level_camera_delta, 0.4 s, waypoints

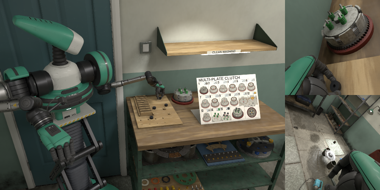R -252 523 567, 10 99 -9, 80 -13 -58, 5, tips 15 32 125, 16 61 126, 7 43 74, -10 40 66, -21 39 59. L 134 774 1524, -1 100 0, -78 0 -62, 9, tips 15 -29 124, 16 -62 125, 6 -44 69, -10 -40 61, -21 -40 55. Base. Camera 801, 0 44 90, 100 0 0

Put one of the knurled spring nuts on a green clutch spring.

R500500500500500500501t500500500i501500500m500500500r500500500l500500500 L500489500500499500491t502485495i502513496m500500496r500499496l500500497 B500500500
